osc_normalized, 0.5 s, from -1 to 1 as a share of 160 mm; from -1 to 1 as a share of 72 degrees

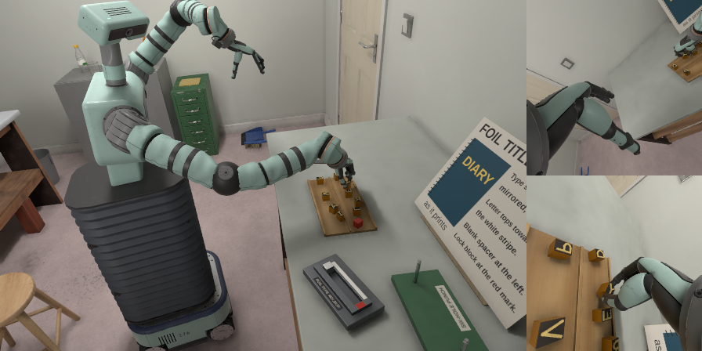R 674 -372 886, 12 -17 -98, 81 59 0, 7, tips 13 26 104, 13 55 105, 6 36 60. L 465 -53 1191, 0 0 -100, -100 0 0, 81, tips 13 10 103, 18 -89 104, 3 -90 105. Base. Camera 219 -1188 1554, 18 81 -56, 95 -28 -10

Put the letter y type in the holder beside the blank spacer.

[-0.245, -0.373, 0.324, -0.002, -0.002, -0.073, 1.00, -0.005, -0.001, 0.007, 0.000, 0.000, 0.000, 0.001, 0.001, -0.024, 0.000, 0.000, 0.000, 0.000, 0.000, 0.000, -1.00, 0.000, 0.000, 0.000, 0.000, 0.000, 0.000, 0.000, 0.000, 0.000, 0.000, 0.000, 0.000]
